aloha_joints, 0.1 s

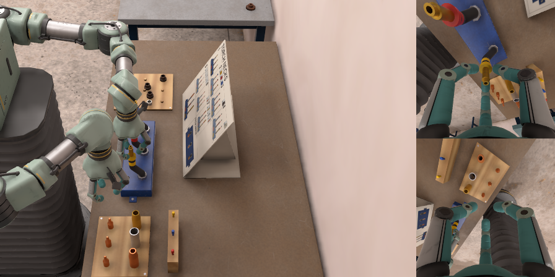R joints 112 63 -99 114 -116 117 11, 423 -338 259, 0 0 -100, -100 0 0, 34, tips 0 -26 147, 22 13 146, -22 13 146. L joints 88 -3 -86 82 -130 114 47, 465 -108 164, 0 0 -100, 100 1 0, 30, tips 0 23 146, 20 -11 146, -20 -11 146. Torso joints 336. Base. Camera 627 -1221 1375, 5 69 -72, 100 -3 3
[1.533, -0.047, -1.508, 1.430, -2.275, 1.983, 0.827, 0.21, 0.000, 0.023, 0.146, 0.020, -0.011, 0.146, -0.020, -0.011, 0.146, 1.950, 1.105, -1.736, 1.987, -2.030, 2.041, 0.198, 0.24, 0.000, -0.026, 0.147, 0.022, 0.013, 0.146, -0.022, 0.013, 0.146, 0.336, 0.000, 0.000, 0.000]

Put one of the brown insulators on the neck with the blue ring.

[1.605, -0.017, -1.485, 1.454, -2.229, 2.030, 0.801, 0.23, 0.000, 0.024, 0.146, 0.021, -0.012, 0.146, -0.021, -0.012, 0.146, 1.950, 1.104, -1.736, 1.987, -2.030, 2.041, 0.198, 0.24, 0.000, -0.025, 0.146, 0.022, 0.012, 0.146, -0.022, 0.013, 0.146, 0.336, 0.000, 0.000, 0.000]
